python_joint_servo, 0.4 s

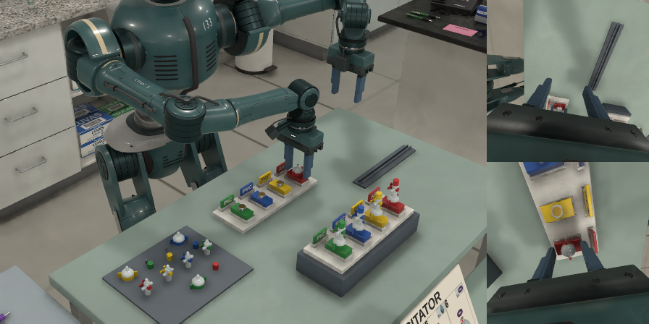R joints 81 -12 -91 74 -99 88 167, 383 155 47, 1 0 -100, -99 -17 -1, 48. L joints 125 81 -111 124 -78 98 -36, 340 344 187, 0 -1 -100, 98 19 0, 60. Torso joints 422. Base. Camera 1382 -754 946, -67 50 -55, 59 81 1
right.servo_j([1.407, -0.214, -1.592, 1.294, -1.736, 1.539, 2.915])
right.gripper.move(0.048)
left.servo_j([2.184, 1.419, -1.944, 2.167, -1.362, 1.704, -0.634])
left.gripper.move(0.060)
torso.move(0.422)
base.move(0.000, 0.000, 0.000)

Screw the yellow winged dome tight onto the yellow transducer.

right.servo_j([1.446, -0.160, -1.560, 1.366, -1.702, 1.576, 2.868])
right.gripper.move(0.044)
left.servo_j([2.184, 1.417, -1.944, 2.167, -1.361, 1.704, -0.632])
